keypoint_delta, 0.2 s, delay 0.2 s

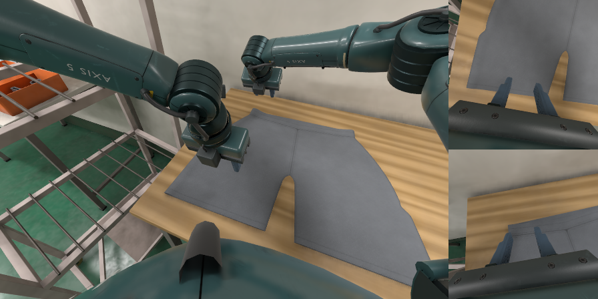R 141 322 585, 30 79 54, 92 -8 -39, 44. L 3 316 264, 18 95 25, 92 -7 -39, 44. Base. Head -5 46. Camera 1275, 0 72 69, 100 0 0

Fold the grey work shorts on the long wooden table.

R495517508500499501500500501 L469519506500499498500500498 B500500500 E500500
